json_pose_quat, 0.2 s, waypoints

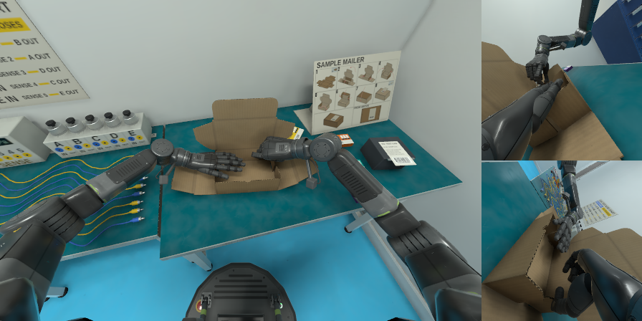R 514 -87 69, 48 20 -86, 1 97 24, 17, tips 17 24 105, 17 70 108, 6 43 74, -10 40 66, -21 39 60. L 465 76 9, -6 -46 -89, -4 89 -46, 30, tips 57 -103 74, 27 -144 97, 4 -154 102, -18 -145 98, -40 -123 85. Base. Head 0 47. Camera 114 0 569, 61 0 -79, 0 -100 0
{"right": {"position": [0.514, -0.087, 0.069], "rotation": [0.243, 0.034, 0.963, 0.114], "gripper": 0.017, "thumb": [0.017, 0.024, 0.105], "index": [0.017, 0.070, 0.108], "middle": [0.006, 0.043, 0.074], "ring": [-0.010, 0.040, 0.066], "little": [-0.021, 0.039, 0.060]}, "left": {"position": [0.465, 0.076, 0.009], "rotation": [0.033, 0.012, -0.971, 0.237], "gripper": 0.030, "thumb": [0.057, -0.103, 0.074], "index": [0.027, -0.144, 0.097], "middle": [0.004, -0.154, 0.102], "ring": [-0.018, -0.145, 0.098], "little": [-0.040, -0.123, 0.085]}, "base": [0.000, 0.000, 0.000], "head": [-0.001, 0.820]}

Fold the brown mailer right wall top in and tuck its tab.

{"right": {"position": [0.516, -0.087, 0.065], "rotation": [0.242, 0.034, 0.962, 0.118], "gripper": 0.019, "thumb": [0.017, 0.022, 0.106], "index": [0.017, 0.069, 0.107], "little": [-0.021, 0.039, 0.059]}, "left": {"position": [0.459, 0.076, 0.002], "rotation": [0.073, 0.022, -0.968, 0.239], "thumb": [0.057, -0.103, 0.075], "middle": [0.004, -0.153, 0.102], "ring": [-0.018, -0.145, 0.097], "little": [-0.040, -0.123, 0.084]}}
